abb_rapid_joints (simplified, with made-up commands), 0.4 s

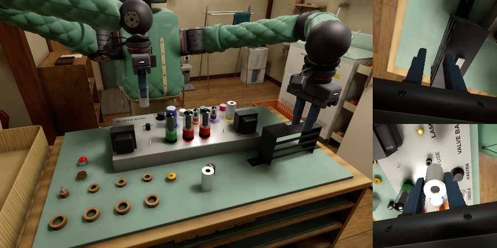R joints 128 38 -112 118 -63 80 -18, 632 -92 192, 0 -1 -100, -100 0 0, 30. L joints 108 45 -101 86 102 -92 -39, 875 300 160, 0 0 -100, -98 -17 0, 28. Torso joints 490. Base. Camera 1303 -129 470, -83 22 -51, 25 97 0
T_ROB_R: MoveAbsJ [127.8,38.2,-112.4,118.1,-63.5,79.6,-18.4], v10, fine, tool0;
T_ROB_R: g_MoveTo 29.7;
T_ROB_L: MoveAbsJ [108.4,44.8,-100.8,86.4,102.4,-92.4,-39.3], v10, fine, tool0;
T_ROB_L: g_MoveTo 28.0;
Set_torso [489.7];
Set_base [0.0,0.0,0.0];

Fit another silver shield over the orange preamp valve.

T_ROB_R: MoveAbsJ [126.8,28.1,-109.6,112.5,-60.8,78.0,-14.4], v300, fine, tool0;
T_ROB_R: g_MoveTo 16.4;
T_ROB_L: MoveAbsJ [108.2,44.8,-100.9,86.6,102.1,-92.0,-39.1], v20, fine, tool0;
Set_torso [488.6];
Set_base [0.0,0.1,0.0];
